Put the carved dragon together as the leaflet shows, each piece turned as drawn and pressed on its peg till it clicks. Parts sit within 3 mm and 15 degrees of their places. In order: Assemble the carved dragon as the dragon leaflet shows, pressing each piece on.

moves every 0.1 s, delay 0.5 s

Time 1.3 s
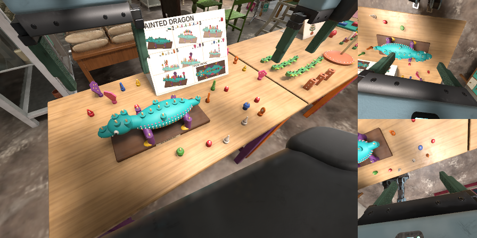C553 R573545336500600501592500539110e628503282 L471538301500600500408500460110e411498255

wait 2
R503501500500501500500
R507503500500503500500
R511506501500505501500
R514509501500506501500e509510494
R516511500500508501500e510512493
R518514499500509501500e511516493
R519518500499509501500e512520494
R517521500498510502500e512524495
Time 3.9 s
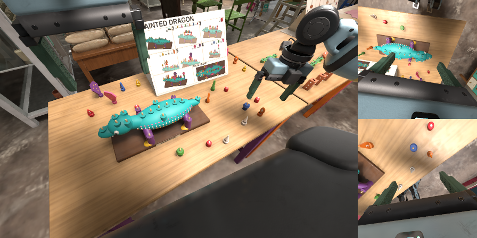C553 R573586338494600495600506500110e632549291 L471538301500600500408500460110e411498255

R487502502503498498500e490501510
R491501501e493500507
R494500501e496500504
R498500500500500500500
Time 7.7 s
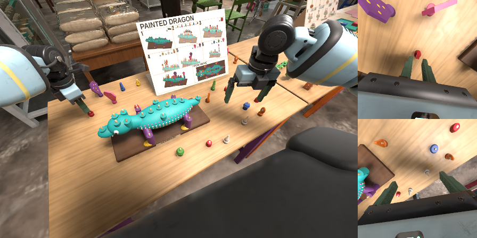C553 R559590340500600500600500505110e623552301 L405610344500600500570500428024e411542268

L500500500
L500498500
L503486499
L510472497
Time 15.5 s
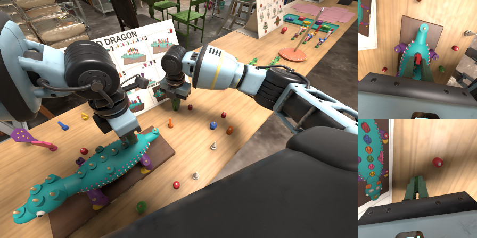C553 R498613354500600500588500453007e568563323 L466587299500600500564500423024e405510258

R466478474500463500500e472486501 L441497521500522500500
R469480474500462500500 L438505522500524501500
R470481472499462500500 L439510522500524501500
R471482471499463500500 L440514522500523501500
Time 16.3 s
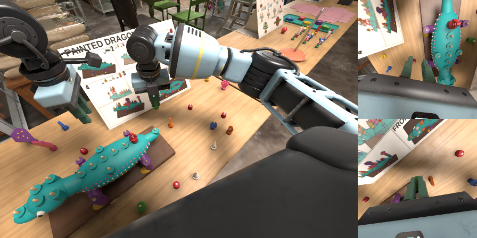C553 R476593338500600500593500536007e551552324 L431577312500600499523499403024e390515247

R480487466499463500500e479482494 L448531519501520501500
R481487464499462500500e479487493 L459533515501516501500
R483488463500462500500e479491492 L472531511501511501500
R485488462500463500500e480492491 L487523506501506501500
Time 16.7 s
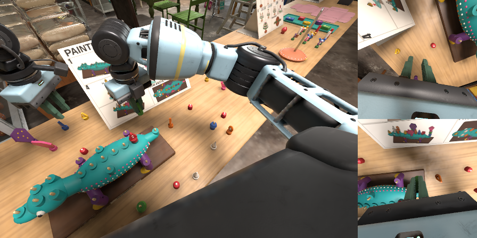C553 R465586324500600500559500581007e540547322 L405586321501600499488499401024e386523247

R487489461499463500500e482483491 L497513503
R489490460499463500500e484481491 L500507501
R491493462500465500500
R492498468500471500500
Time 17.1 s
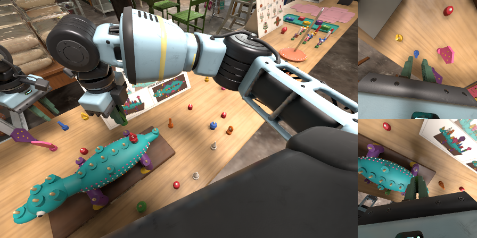C553 R457580308500600500505500600007e531540319 L386599327500600500465500406024e388533251

R495502478499480500500 L501500501
R498505488499489500500
R500507496
R500507500
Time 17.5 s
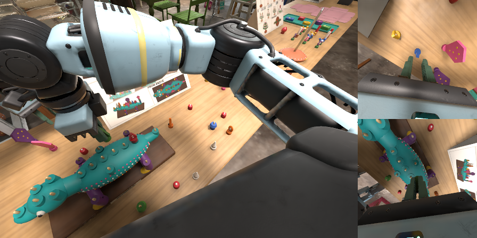C553 R452577293500600500458500591007e525535316 L385604327500600500464500407024e388536251

R500505500
R500502500
hold
hold
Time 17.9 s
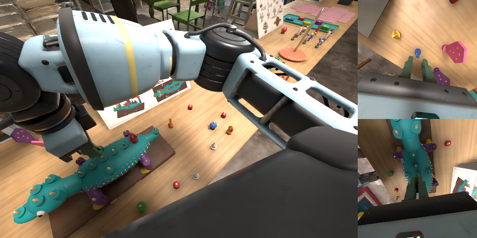C553 R450578285500600500436501577007e520536313 L386604328500600500464500407024e388535251

R499502501500501500500 L500511500
R499504501 L499521499
R499508500500501500500 L499523499
R500510500 L500518500
R500510500 L500512501
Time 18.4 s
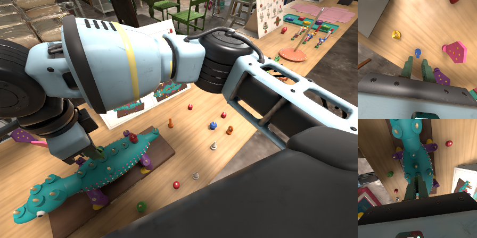C553 R450580285500600499436501577007e520537314 L386604328500600500464500407024e388535251

R500510500 L500507500500500500476
R500512500
R500512500
R500510500
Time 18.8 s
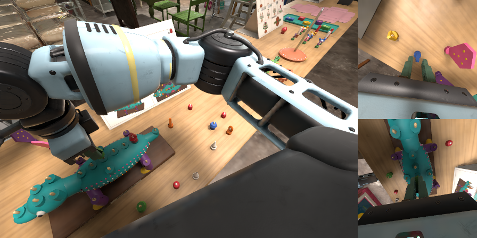C553 R450582285500600499437501578007e520539314 L385611327500600500464500407024e389540252

hold
R500506500
R500503500
R500502500
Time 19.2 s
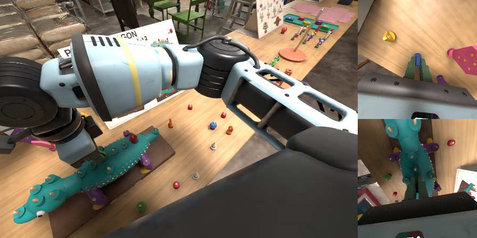C553 R450585285500600500437500578007e520541314 L385614328500600500464500407008e389541252

hold
hold
R500500500500500500500
hold
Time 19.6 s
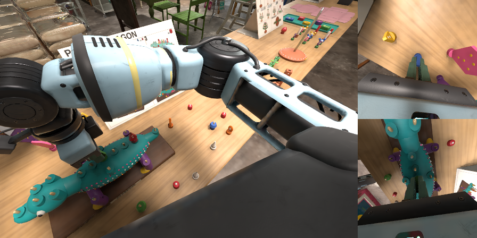C553 R450585285500600500437500578007e520541314 L385614327500600500464500407007e389541252

hold
hold
R500500500500500500511
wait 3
R500495500 L501496499
R500484500 L504486498500499500500
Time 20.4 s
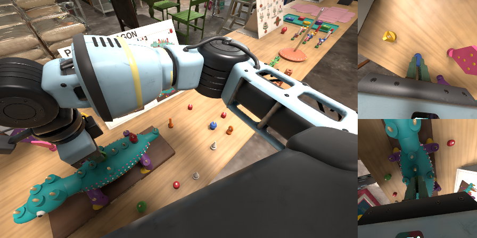C553 R450585285500600500437500578013e521541314 L385614327500600500464500407007e389541252

R503474502 L512475495500495500500
R511473509 L528468488499489500500
R522480520e524478512 L541467482499484499500
R536488533e541481519 L548469478500480499500
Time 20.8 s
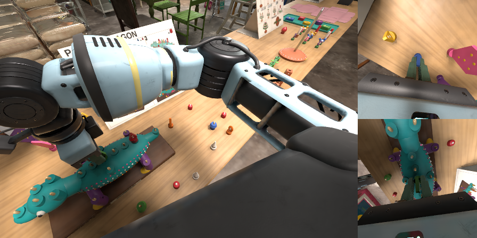C553 R450585285500600500437500578018e521540314 L386613327500600500464500407007e389541252

R546495541e550495521 L551472477500479499500
R549501544e555503519 L553475477499479499500
R550505544 L554477476499478499500
R550508544500500499500 L555479476499478500500
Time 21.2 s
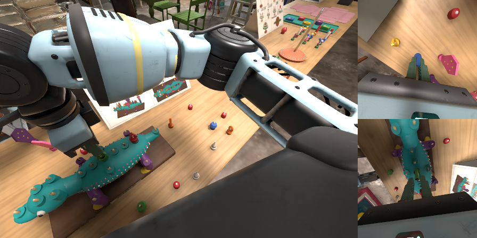C553 R453575288499600500437500578018e522536315 L394603324500600500474500403007e387535249

R549510543 L555480475499478499500e511479505
R548510542 L555481476499478499500e514478507
R545510539 L555483475499477499500e517478509
R535509531 L555486476499477499500
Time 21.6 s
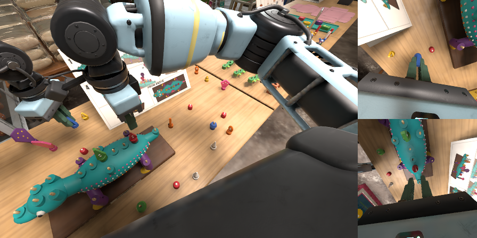C553 R472574305499600500437500578018e543532323 L416591314500600500506500400007e384525244

R523506521 L550490478500479499500
R510503510 L538496482500484500500
L525502488499490500500
L511506495499495499500
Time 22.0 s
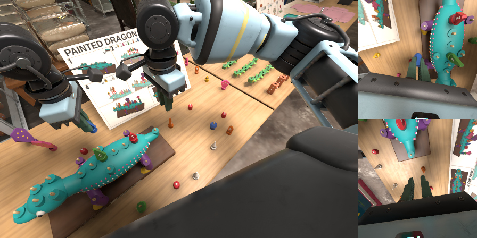C553 R496578326500600500437500578018e572537326 L443581302500600500542500409007e390513247

L503507499
L500506501
L500504501
hold
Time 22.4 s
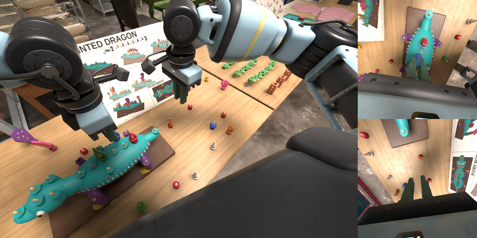C553 R502580332500600500437500578018e578539325 L460579295500600500563500422007e398508252

hold
hold
L500503500
L500507500
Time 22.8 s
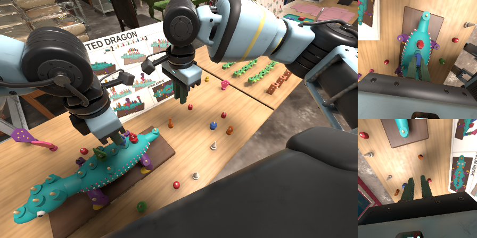C553 R502580331500600500437500578018e578538325 L461582295500600500564499423007e398509252

L500510500
L500511500
L500512500
L500511500e501502502
L500510500
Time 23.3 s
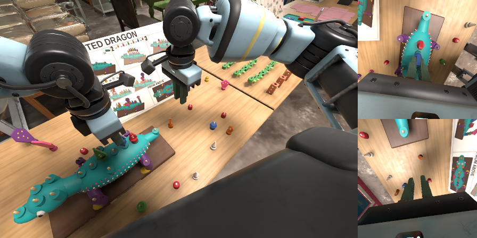C553 R502580331500600500437500578018e578538325 L461583295500600500564500423007e398509253

L500509500
L500506500
L500502500
hold
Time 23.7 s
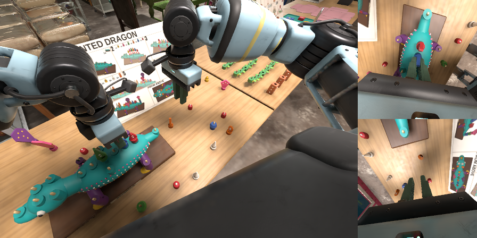C553 R502580332500600500437500578018e577539326 L461586295500600500564500423007e398511254

hold
L500500500500500500500
hold
hold
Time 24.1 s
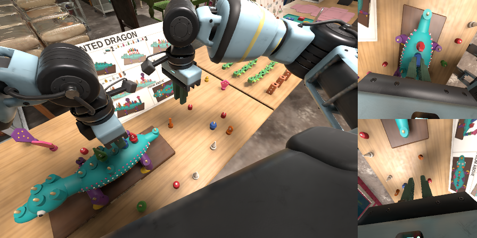C553 R502580331500600500437500578018e578539325 L461586295500600500564500423007e398511254

hold
L500500500500500500511
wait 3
R500500500500500500506 L500499500
R498503500500494500500 L500489500
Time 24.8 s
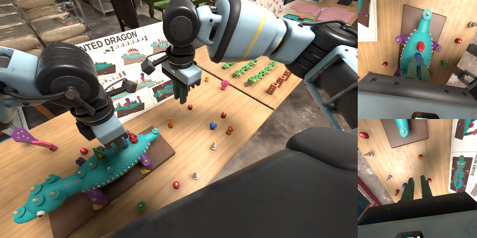C553 R502580332500600500437500578018e578538325 L461586295500600500564500423014e398511254

R495507499500487500500 L498476500500499500506
R490514498500479500500 L490464502500492500500
R487521497500471500500 L481458503499484501500
R486526496500467500500 L472463505498474501500e493481481
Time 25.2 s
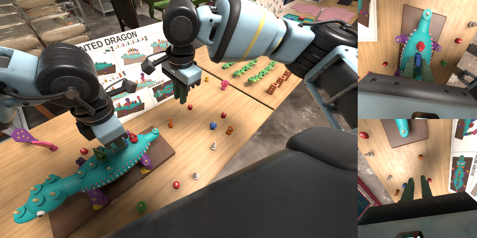C553 R502580332500600500437500578024e578539325 L461586294500600500564500423018e398511254

R486528497500468500500 L466475506497468501500e492486482
R487526498500472501500 L463487508497465501500
R490523498500477501500 L463494510497463501500
R495517498500486500500 L465499512497463501500
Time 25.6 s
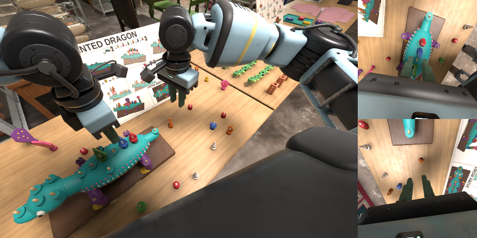C553 R499585331500600500420500560024e575540326 L458574295500600500570500429024e397507250

R498512500 L466503514497463501500
R500507500 L468507515497463500500e498502499
R500504500 L469509517497464500500
L470511519497464500500
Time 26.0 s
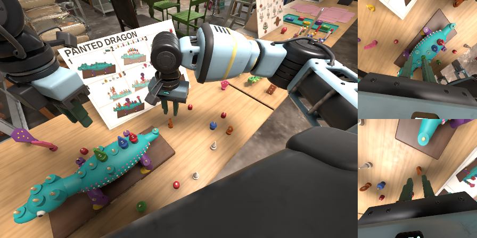C553 R493596330500600500402500519024e570546326 L443565298500600496595499470024e393501243

L472513520498464499500
L474516521498463498500
L475517523498463498500
L475520526498463498500
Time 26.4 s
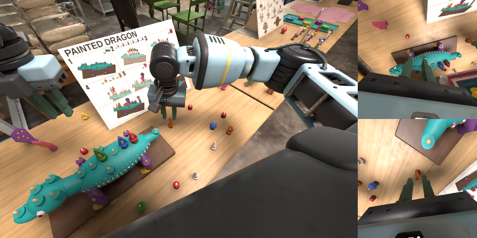C553 R492601329500600500401500511024e569549326 L428566304503600492596499526024e391502241

L477521528499464498500e506514515
L478525530499463498500
L480528531499463498500
L483535533499464497500
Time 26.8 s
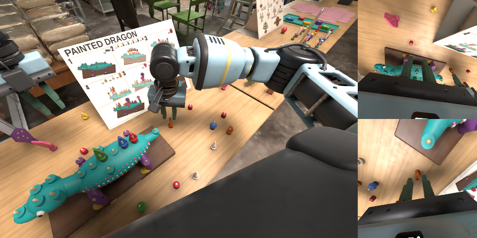C553 R492601330500600500401500511024e569549326 L416572313510599491568500574024e390506243

L485539534500465497500
L490541528501472498500
L497538519501483500500
L501528510501492500500
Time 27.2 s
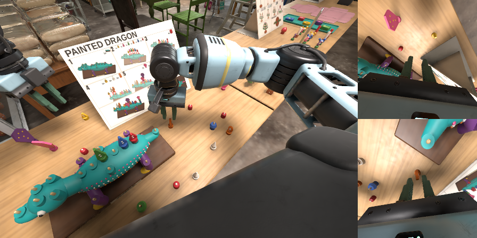C553 R492601330500600500401500511024e569549326 L405584327517598497511501599024e394517252

L502516504501497500500
L501507502e499507500
L501504500
hold
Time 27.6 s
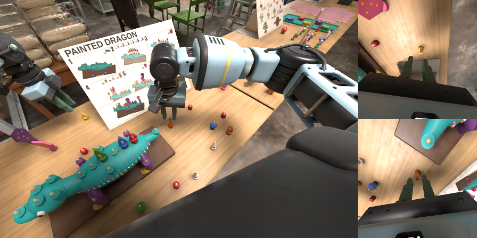C553 R492601330500600500401500511024e569549326 L401601339520598505470501596024e400531261

hold
hold
R501511500500494500500e501501500
R501521500500490500500
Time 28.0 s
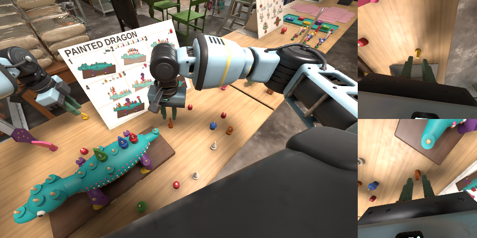C553 R492601330500600500401500511024e569549326 L401606340520598506468500595024e400535262

R500525500500493500500
R500523500500497500500
R500516500
R500508500500500500476
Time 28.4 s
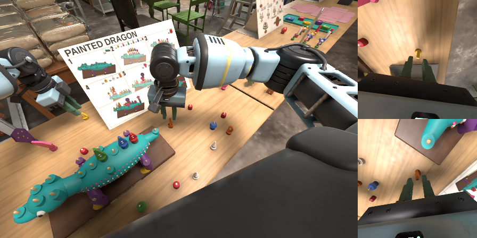C553 R493603330500600500400500508024e569549326 L401605340520598507468500595024e400534261

hold
R500501500
hold
R500498499
